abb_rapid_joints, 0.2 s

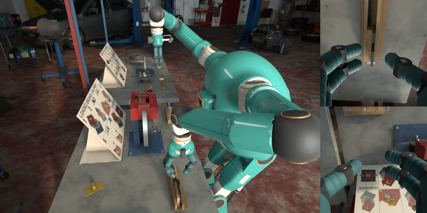R joints 132 89 -71 121 125 -104 -24, 357 -241 374, 0 0 -100, 0 100 0, 30, tips 0 -24 146, 12 22 146, -12 22 146. L joints 107 99 -94 141 -90 71 -116, 335 292 131, 1 1 -100, -100 1 -1, 29, tips 0 24 146, 12 -23 146, -12 -23 147. Torso joints 419. Base. Camera 457 784 686, -10 -86 -49, -99 11 -1
T_ROB_R: MoveAbsJ [131.6,89.5,-71.4,121.2,125.1,-103.6,-23.9], vmax, fine, tool0;
T_ROB_R: g_MoveTo 29.5;
T_ROB_R: Set_thumb [0.0,-24.1,145.7];
T_ROB_R: Set_index [11.5,22.5,146.3];
T_ROB_R: Set_middle [-11.5,22.5,146.3];
T_ROB_L: MoveAbsJ [107.1,99.1,-93.9,140.6,-89.8,71.3,-116.4], vmax, fine, tool0;
T_ROB_L: g_MoveTo 29.4;
T_ROB_L: Set_thumb [0.0,23.7,145.5];
T_ROB_L: Set_index [11.5,-22.9,146.5];
T_ROB_L: Set_middle [-11.5,-22.8,146.6];
Set_torso [418.6];
Set_base [0.0,0.0,0.0];

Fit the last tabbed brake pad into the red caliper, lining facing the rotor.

T_ROB_R: MoveAbsJ [131.6,89.4,-71.4,121.2,125.1,-103.6,-23.8], vmax, fine, tool0;
T_ROB_R: g_MoveTo 29.7;
T_ROB_R: Set_index [11.5,22.9,146.3];
T_ROB_R: Set_middle [-11.5,22.9,146.3];
T_ROB_L: MoveAbsJ [105.5,99.9,-94.6,140.2,-91.3,70.0,-117.5], vmax, fine, tool0;
T_ROB_L: g_MoveTo 20.6;
T_ROB_L: Set_thumb [0.0,18.7,145.5];
T_ROB_L: Set_index [11.5,-17.9,146.5];
T_ROB_L: Set_middle [-11.5,-17.8,146.7];
